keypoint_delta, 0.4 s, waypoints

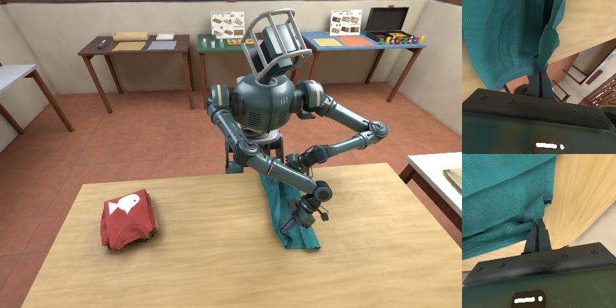R 213 783 390, -55 78 -30, 12 -27 -95, 3. L 242 772 681, -64 74 22, -76 -65 -1, 3. Base. Camera 842, 0 70 72, 100 -1 0

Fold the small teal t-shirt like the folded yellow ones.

R508508504494492490493493499 L507514499501500505494495502
